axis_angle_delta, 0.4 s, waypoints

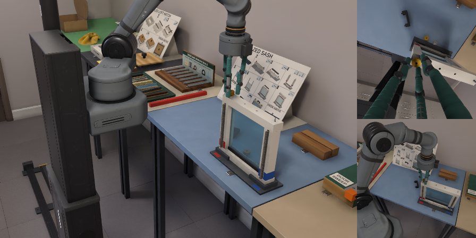R 463 -85 260, 0 0 -100, 90 -44 0, 34. Base. Camera -296 -1056 769, 44 77 -45, 87 -49 1

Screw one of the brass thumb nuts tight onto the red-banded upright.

position: 0.0 0.0 0.0; rotation: 0.00 0.01 1.00 4.8; gripper: 2.2
base: 0.0 0.0 0.0
